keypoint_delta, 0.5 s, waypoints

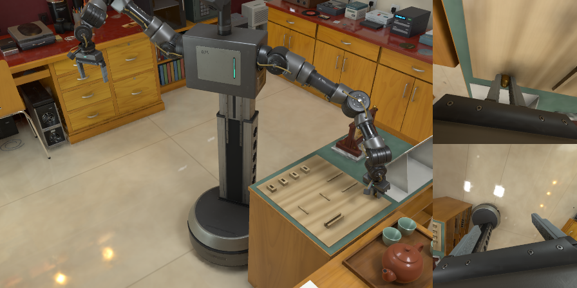R -562 788 1592, 0 100 0, -92 0 39, 110. L 700 1308 1356, 28 94 20, -57 0 82, 18. Base. Camera 1332, -2 59 81, 100 3 0

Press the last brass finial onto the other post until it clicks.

R500500500 L498461505508501485488501515 B500500500
